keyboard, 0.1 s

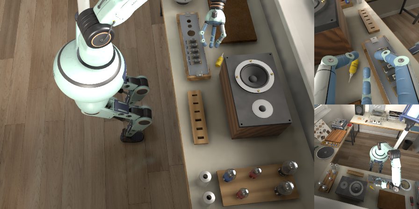R 220 1099 823, -15 54 -83, -74 50 45, 40, tips 0 -28 146, 24 14 147, -24 14 146. Base. Camera 1202, -2 90 43, 100 2 0

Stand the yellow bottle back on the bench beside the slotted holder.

> d9 s4 k2 e7 l6
